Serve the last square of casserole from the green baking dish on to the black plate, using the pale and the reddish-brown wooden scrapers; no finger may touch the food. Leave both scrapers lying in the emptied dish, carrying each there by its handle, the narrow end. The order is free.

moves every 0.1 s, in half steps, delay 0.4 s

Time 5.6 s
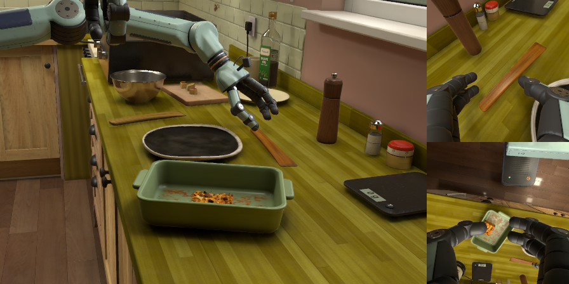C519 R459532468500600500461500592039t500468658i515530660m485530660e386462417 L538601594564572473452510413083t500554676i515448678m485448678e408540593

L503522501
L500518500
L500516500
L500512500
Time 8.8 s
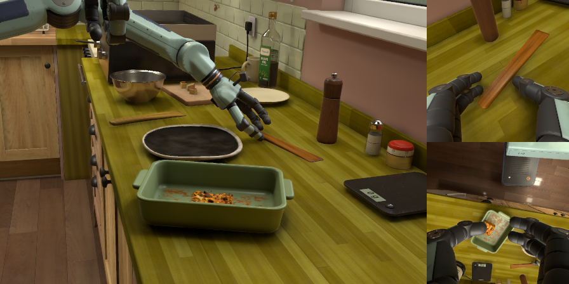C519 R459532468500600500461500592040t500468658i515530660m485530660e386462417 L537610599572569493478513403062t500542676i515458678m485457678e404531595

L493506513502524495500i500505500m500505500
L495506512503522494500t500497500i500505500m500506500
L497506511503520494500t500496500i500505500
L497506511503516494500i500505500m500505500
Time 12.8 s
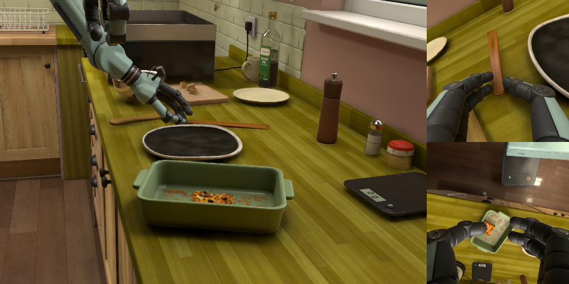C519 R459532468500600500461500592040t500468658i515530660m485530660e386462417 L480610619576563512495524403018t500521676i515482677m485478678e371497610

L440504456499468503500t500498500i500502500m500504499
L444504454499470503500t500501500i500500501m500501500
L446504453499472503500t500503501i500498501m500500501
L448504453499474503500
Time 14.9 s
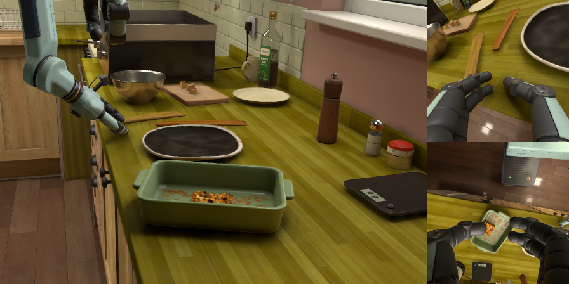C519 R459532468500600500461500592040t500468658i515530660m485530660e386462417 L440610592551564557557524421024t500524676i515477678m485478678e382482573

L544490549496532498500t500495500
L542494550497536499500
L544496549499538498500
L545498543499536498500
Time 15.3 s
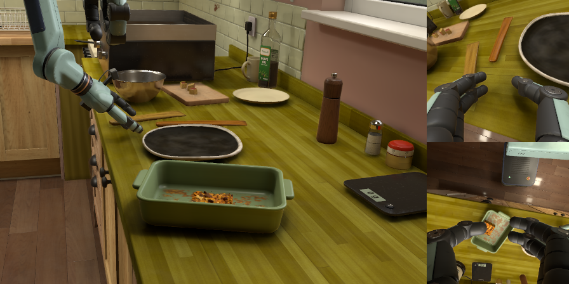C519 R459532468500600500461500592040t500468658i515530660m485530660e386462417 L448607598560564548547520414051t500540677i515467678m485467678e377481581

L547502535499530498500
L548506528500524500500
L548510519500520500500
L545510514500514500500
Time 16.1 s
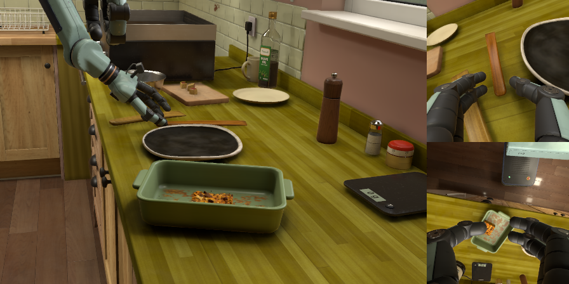C519 R459532468500600500461500592040t500468658i515530660m485530660e386462417 L468608614574565519509519402046t500535677i515467678m485466678e368488603

L504504500
hold
hold
hold
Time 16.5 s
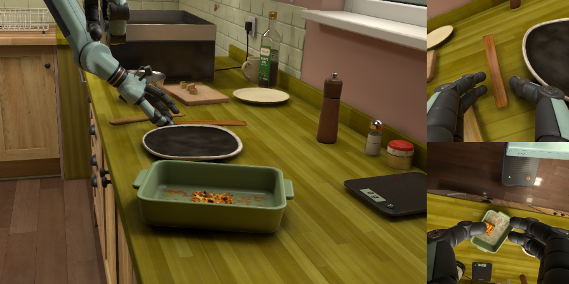C519 R459532468500600500461500592040t500468658i515530660m485530660e386462417 L473610615575564517506519402045t500534676i515467678m485466678e370492605

Lt500497500i500503500m500503500
L500504500503502501500t500494500i500507500m500507500
Lt500491500i500510500m500510500
L498504501504502502500t500490500i500510500m500511500
L498504501505504502500t500498500i500502500m500502500
L499502498505504502500t500494499i500505499m500505499
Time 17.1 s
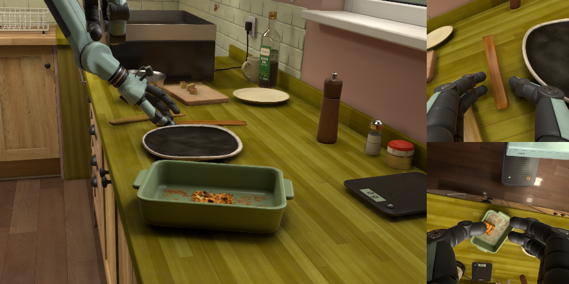C519 R459532468500600500461500592040t500468658i515530660m485530660e386462417 L473610614575564516506518402044t500534676i515467678m485467678e370492605

L499502498505504502500t500491497i500508498m500508498
L499502498505504502500t500491497m500508498
L499502498505504502500t500493498i500506498m500507498
L497502499504504502500t500497500i500502500
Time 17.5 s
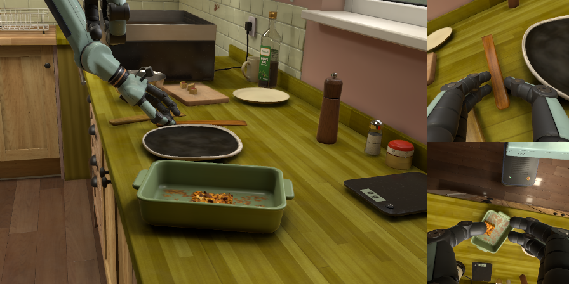C519 R459532468500600500461500592040t500468658i515530660m485530660e386462417 L473610615575564517503521402025t500524676i515477678m485476678e371492605

L494502497504504502500t500497500i500501500
L488502495503502501500t500498500m500506499
L479504491t500499500i500499500
L471504489500498500500t500501501i500498501m500504500
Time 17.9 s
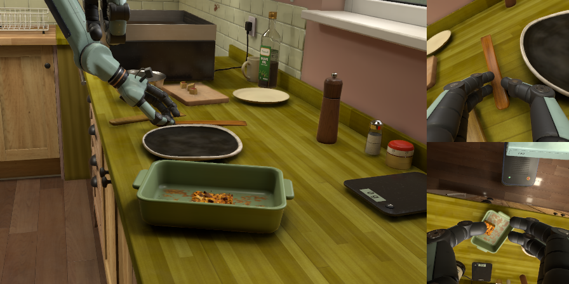C519 R459532468500600500461500592040t500468658i515530660m485530660e386462417 L473610614575564517500525403013t500517674i515485676m485478678e371492604

L466504485500496500500t500502501
L461504480500494500500i500498501m500504499
L457502474499492503500t500502500i500498501m500504499
L453502469499492503500m500503499
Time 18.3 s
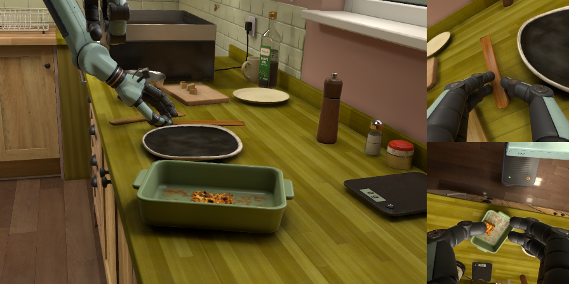C519 R459532468500600500461500592040t500468658i515530660m485530660e386462417 L471610613575564517498527404013t500517675i515485676m485478678e371491604

L454502467500490500500i500498500
L453504465500490500500t500501501
L453504462500490500500t500501501i500499500m500502499
L455502461500490500500
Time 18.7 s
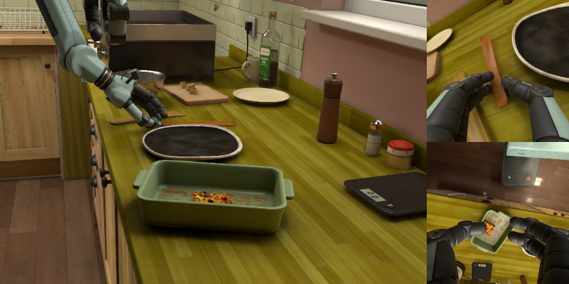C519 R459532468500600500461500592040t500468658i515530660m485530660e386462417 L463610610574564520502528404016t500518676i515483677m485477679e369488602

L460502465499490503500
L464504470499492503500
L469504474500492500500
L476504477500492500500
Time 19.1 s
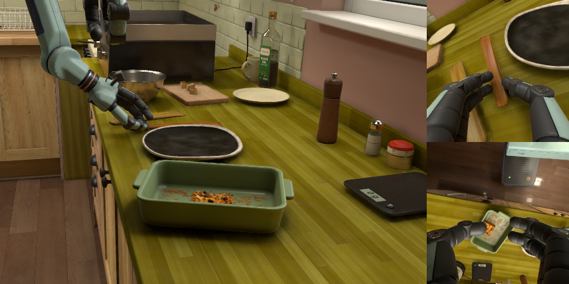C519 R459532468500600500461500592040t500468658i515530660m485530660e386462417 L454610602573564525509528404017t500519676i515481677m485477679e368485598

L482504485
L488504491
hold
hold
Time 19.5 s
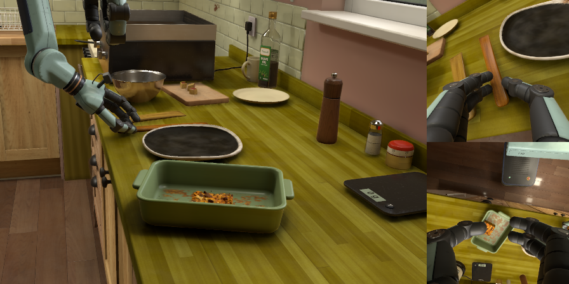C519 R459532468500600500461500592040t500468658i515530660m485530660e386462417 L446610596571564529515527405017t500519676i515481678m485477678e369483595

hold
L499502498t500501500m500501500
Lt500501500m500501500
Li500499500m500499500
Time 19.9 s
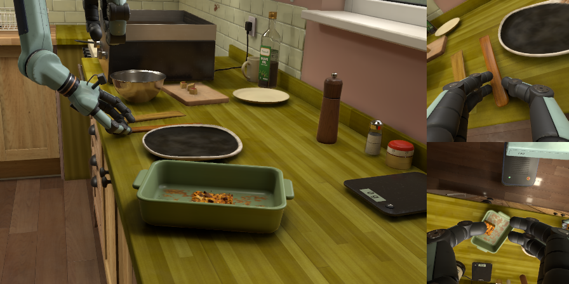C519 R459532468500600500461500592040t500468658i515530660m485530660e386462417 L444610594571564531517527405017t500518676i515481678m485477678e370483594

hold
Lt500502501i500498500m500499500
Lt500503501i500498500m500499500
Lt500508501i500495500m500495500
Lt500515501i500491500m500491499
Lt500519501i500491500
Lt500520501i500493500m500496499
L499504498t500518502m500501500
Lt500516502m500501500
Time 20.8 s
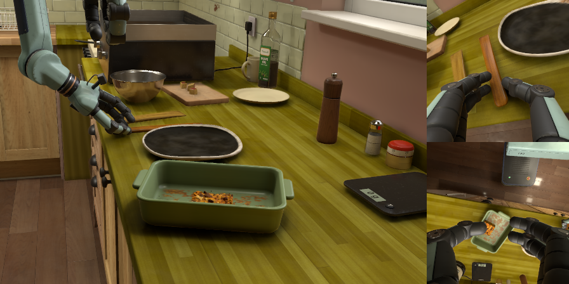C519 R459532468500600500461500592040t500468658i515530660m485530660e386462417 L444610594570564531517527405023t500520675i515477678m485473679e370483593

Lt500514503
hold
R499504507 L498502497t500513503
R498508522 L497494495t500513503
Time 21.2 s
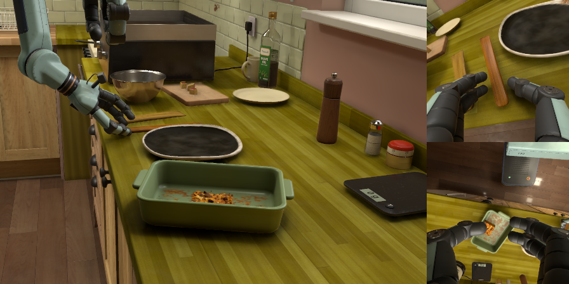C519 R459532468500600500461500592040t500468658i515530660m485530660e386462417 L443609594571564531517527405040t500531674i515469678m485467678e369482593

R496518546 L493482495t500511503
R495530572 L487466498501498502500t500506502
R491542594 L477452508498496501500t500494500
R489548610 L464446522495496503500t500489499
R488550617 L450446542492494502500t500490498
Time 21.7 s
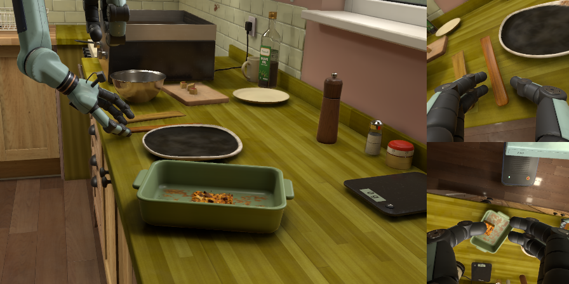C519 R458533470500600500461500592040t500468658i515530660m485530660e387462418 L443608594571564531517527405049t500539676i515469678m485468678e368481593

R489548619 L440448557490492503500t500494499
R490548616 L432450566489492504500
R490550616 L428450568488492502500
R488550617 L427450571488490502500
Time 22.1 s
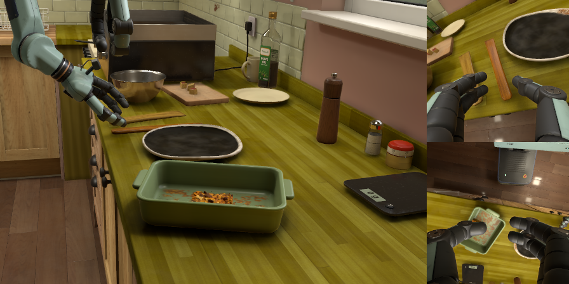C519 R457541489500600500461500592040t500468658i515530660m485530660e397463425 L438600596569565531518526405048t500539678i515469678m485468678e356474591

R489550619 L430452572487490505500
R491548611 L436454566487490505500
R492542596 L443460558489492504500
R494536586 L446466551490492503500
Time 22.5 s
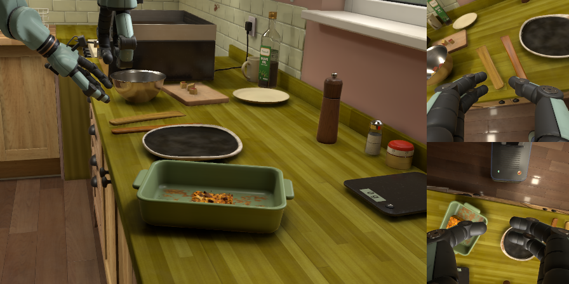C519 R455552514500600499461501592040t500468658i515530660m485530660e410467439 L424589609566569530523519405043t500533677i515469678m485468678e330466590

R496530574 L454470544492494502500
R497526559 L464476539494494501500
R497524552 L468480532495494503500
R496522550 L469480531495496503500
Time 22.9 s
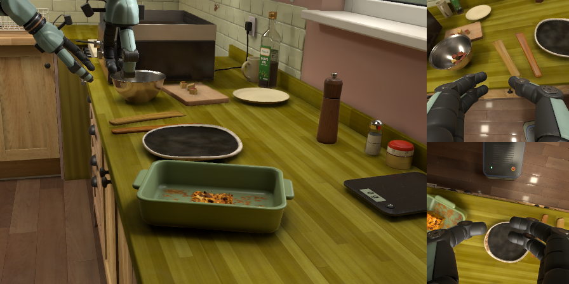C519 R452562537499600499461501592040t500468658i515530660m485530660e420474457 L410579623562573527530510405042t500533677i515469678m485468678e310463583

R495526560 L465478536495496503500
R493536585 L457470545492494502500
R490546604 L450468549490492503500
R490552609 L460474539492494502500
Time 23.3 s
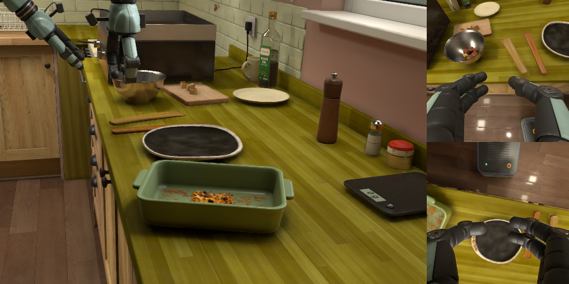C519 R451568551500600500461500592040t500468658i515530660m485530660e423480470 L401573631560576526534506406042t500533677i515469678m485468678e303462577

R492554599 L477484524
R493558582 L490494510
R495560565502498499500
R496562553
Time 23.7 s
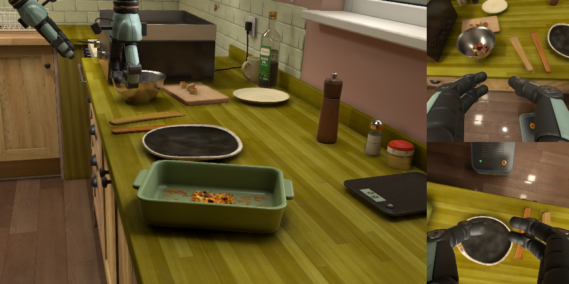C519 R450576569499600500461500592040t500468658i515530660m485530660e425488486 L392567640558578525538501407042t500533677i515469678m485468678e299461573

R497562543
R498558538e504548532
R497550531
R498536522
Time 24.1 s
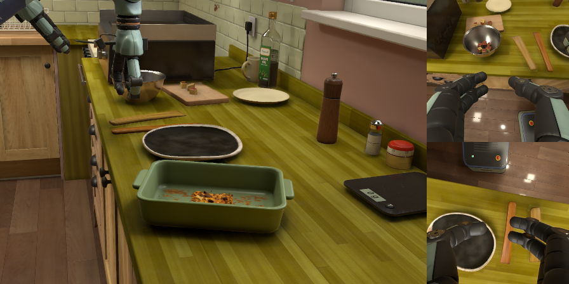C519 R448588587499600499461501592040t500468658i515530660m485530660e423502504 L389565643557579524539500408042t500533677i515469678m485468678e298461573

R498520513
R499508507
R501502502
hold
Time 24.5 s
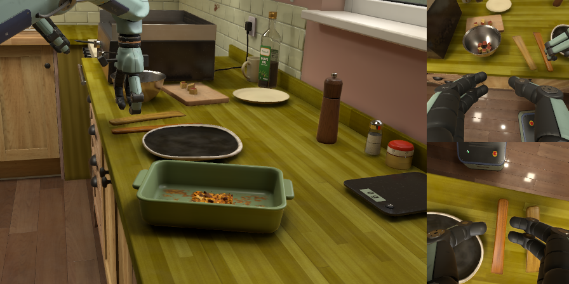C519 R447600595500600499460500592040t500468658i515530660m485530660e424513512 L389565643557579524539500408042t500533677i515469678m485468678e298461573

hold
R501504502
R505510504
R510518506
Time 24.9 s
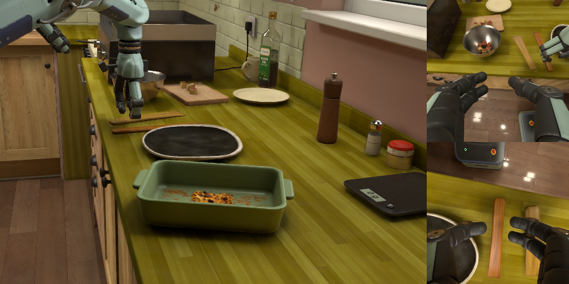C519 R447603597500600500460500592040t500468658i515530660m485530660e423516514 L389565643557579524539500408042t500533677i515469678m485468678e298461573

R514524508
R514528508
R510530506
R506526503
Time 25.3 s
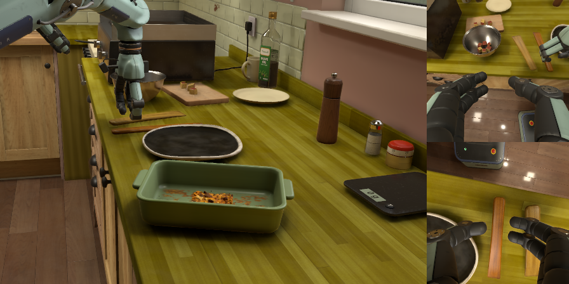C519 R448604598500600500460500592040t500468658i515530660m485530660e423517514 L389565643557579524539500408042t500533677i515469678m485468678e298461573

R503524501
R503518501
R500514500
R500512500
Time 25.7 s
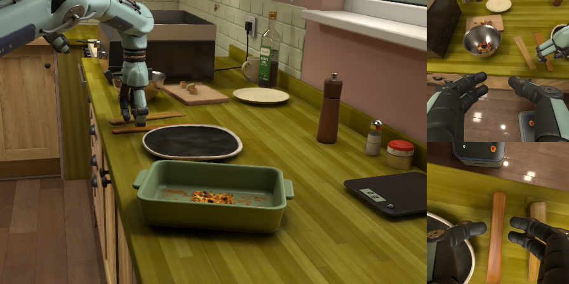C519 R450610599500600500460500592040t500468658i515530660m485530660e424522517 L389565643557579524539500408042t500533677i515469678m485468678e298461573

R500510500
R500508500
hold
hold
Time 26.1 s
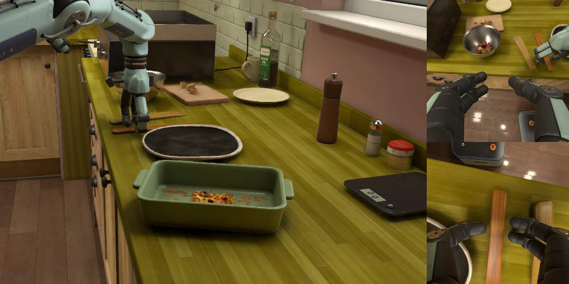C519 R451614599500600500460500592040t500468658i515530660m485530660e424524517 L389565643557579524539500408042t500533677i515469678m485468678e298461573

R501500497t500500501i500501501m500501501
R501496497t500503501i500499501m500499501
Rt500506501i500496501m500496501
Rt500505500i500495500m500495500
Rt500504500i500495500m500495500 L500498500
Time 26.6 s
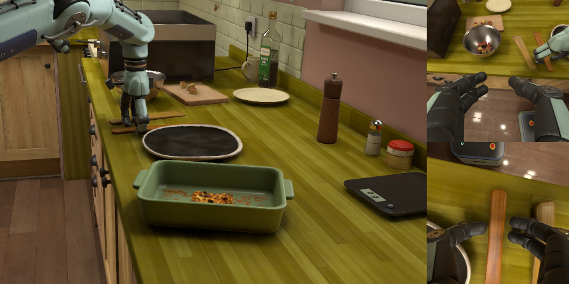C519 R451615600500600500460500592040t500468658i515530659m485530659e424525517 L389565643557579524539500408042t500533677i515469678m485468678e298461573

Ri500495500m500495500
Rt500502500i500495500m500495500
Rt500502500i500495500m500495500
Rt500503500i500495500m500495500
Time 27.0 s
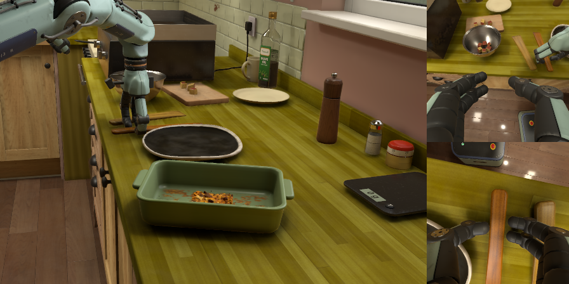C519 R451615599500600500460500592031t500473659i515527660m485527660e424524517 L389565643557579524539500408042t500533677i515469678m485468678e298461573

Rt500501498i500498499m500498499
R500500500t500507496i500494497m500494497
Rt500512493i500490495m500490495
Rt500514493i500489495m500489495
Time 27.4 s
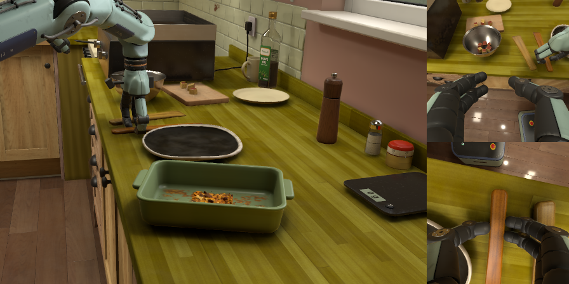C519 R451615599500600500460500592024t500475660i515521661m485521661e424524517 L389565643557579524539500408042t500533677i515469678m485468678e298461573

Rt500515493i500488495m500488495
hold
Rt500516492
hold
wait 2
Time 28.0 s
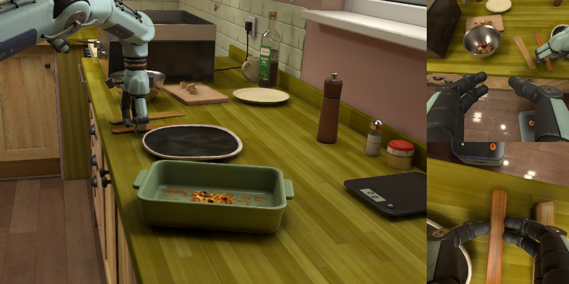C519 R451615599500600500460500592021t500476659i515519660m485520660e424524517 L389565643557579524539500408042t500533677i515469678m485468678e298461573

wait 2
R500494500
R500484500
R500466500
R500448500
R500428500
R499416498
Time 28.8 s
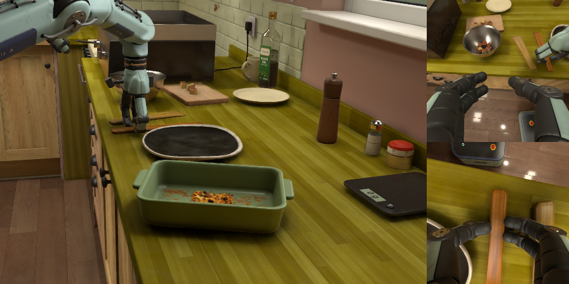C519 R451614599500600500460500592021t500476659i515520660m485520660e424524517 L389565643557579524539500408042t500533677i515469678m485468678e298461573

R502410492500502500500
R504412482
R512426461500504500500
R521446435500508500500
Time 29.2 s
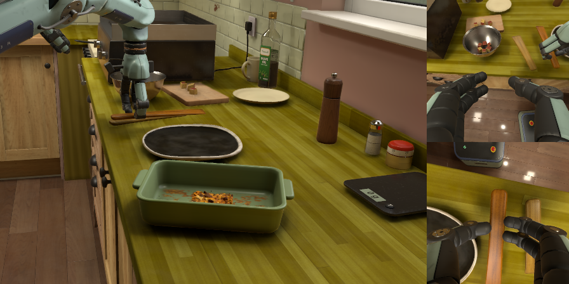C519 R451602599500600500460500592021t500476659i515520660m485520660e423519516 L389565643557579524539500408042t500533677i515469678m485468678e298461573

R531468409498510501500e535438416
R537480394498512501500
R538486389498512501500
R537486387500512500500
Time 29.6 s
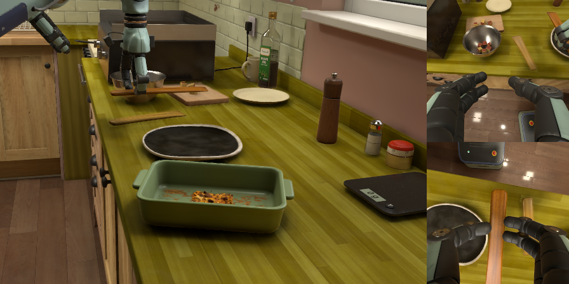C519 R452585593500600501463500593021t500476659i515520660m485520660e421509512 L389565643557579524539500408042t500533677i515469678m485468678e298461573

R537488387500512500500
R537488387498514501500
R535488386498514504500
R526486387498512505500
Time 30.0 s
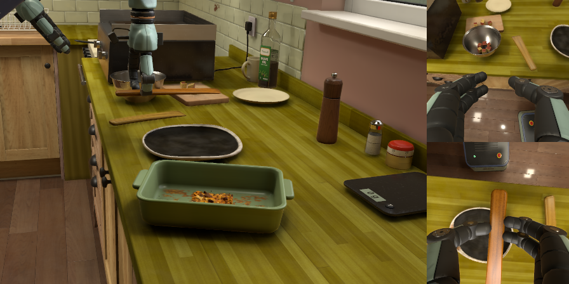C519 R460580571500600500471500596021t500476659i515520660m485520660e428496492 L389565643557579524539500408042t500533677i515469678m485468678e298461573

R510484388498512513500
R494482388497514520500
R481480389499514526500
R472476389499512531500e496486420
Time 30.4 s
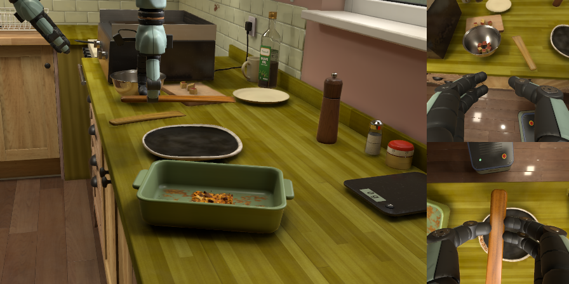C519 R467578546499600500480499598021t500476659i515520660m485520660e430486472 L389565643557579524539500408042t500533677i515469678m485468678e298461573

R468472390498512533500
R468468390496512534500
R471464392495512532500 L500500500
R472462394495510532500
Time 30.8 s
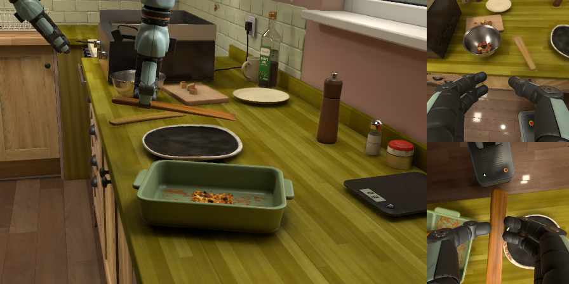C519 R465574522484599501490497599021t500476659i515520660m485520660e429480453 L389565643557579524539500408042t500533677i515469678m485468678e298461573

R474462402494510531500
R479464413495508528500
R485472437496506521500
R490482462496504514500
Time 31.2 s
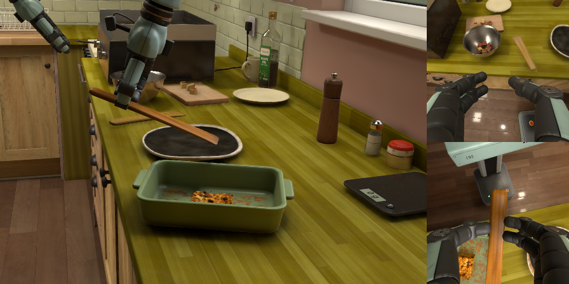C519 R459568501465594502499497600021t500476659i515520660m485520660e425477438 L389565643557579524539500408042t500533677i515469678m485468678e298461573

R496492484498500508500
R500498496
hold
hold
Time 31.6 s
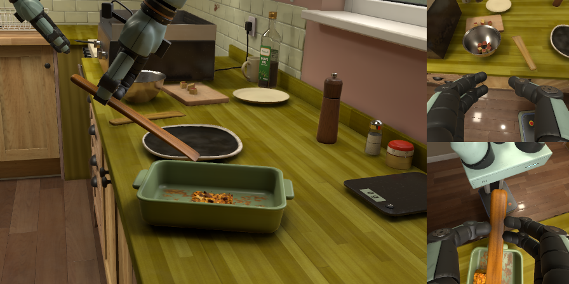C519 R453560482448585503506500600021t500476659i515520660m485520660e422475429 L389565643557579524539500408042t500533677i515469678m485468678e298461573

R500504496499500503500
R499512489499498507500
R497524479501496513500
R498532471501496518500
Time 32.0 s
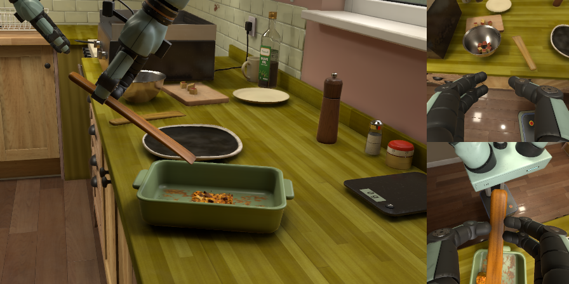C519 R453559481445584503506501600021t500476659i515520660m485520660e422475429 L389565643557579524539500408042t500533677i515469678m485468678e298461573

R499538473500496516500
R498540480500498512500
R498540488
R499538494
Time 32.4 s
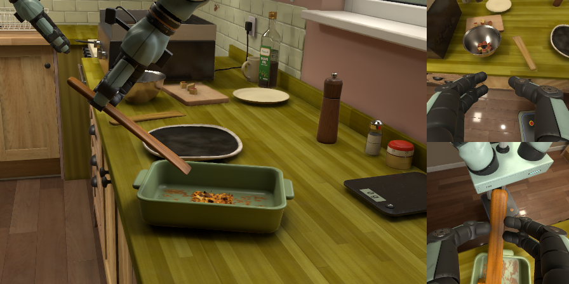C519 R452563478440580502504501600021t500476659i515520660m485520660e424477429 L389565643557579524539500408042t500533677i515469678m485468678e298461573

R502532496
R507528496
R512520498501500497500
R516512500
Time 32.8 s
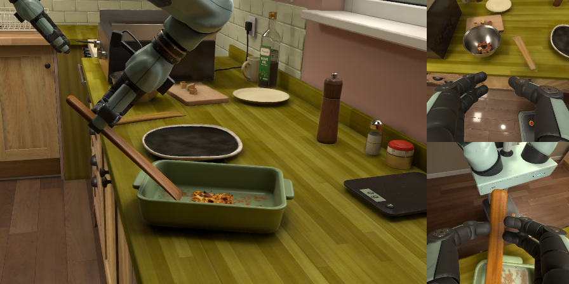C519 R451571474434575501503501600021t500476659i515520660m485520660e430482428 L389565643557579524539500408042t500533677i515469678m485468678e298461573

R521508500500500496500
R524508498499500494500
R525508500501500493500
R527508499501500493500
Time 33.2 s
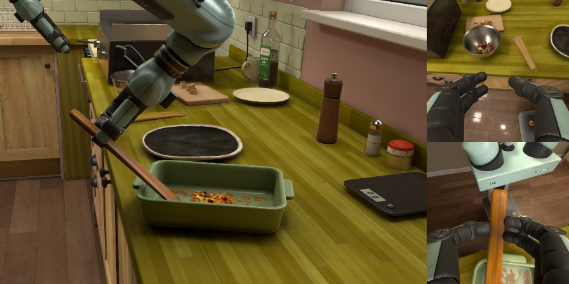C519 R453577473435576501503501600021t500476659i515520660m485520660e432484429 L389565643557579524539500408042t500533677i515469678m485468678e298461573

R527508499500500491500
R528508500500500491500
R528508500501500493500
R527510499501500493500
